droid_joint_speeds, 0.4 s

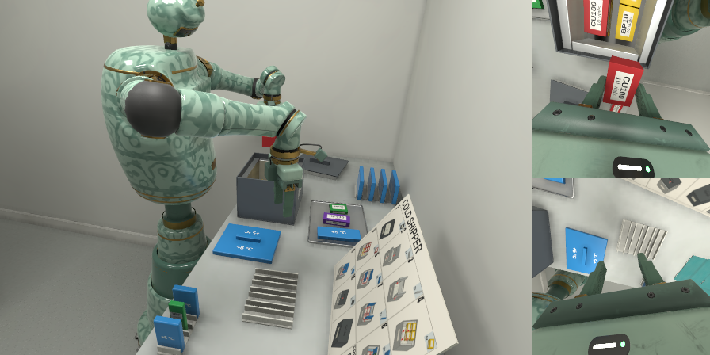R joints 117 66 -123 116 121 -91 53, 397 -331 1092, 0 0 -100, 36 -93 0, 56. L joints 66 47 -61 132 136 -140 31, 334 192 1106, 0 1 -100, -98 19 1, 51. Torso joints 440. Base. Camera 401 -1016 1498, -6 90 -44, 100 8 2

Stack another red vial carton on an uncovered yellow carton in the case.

[0.01, 0.00, 0.00, 0.01, 0.00, -0.01, 0.01, 0.49, 0.19, -0.60, -0.36, -0.19, -0.16, 0.10, 0.47, 0.55, -0.002, 0.000, 0.000, 0.000]
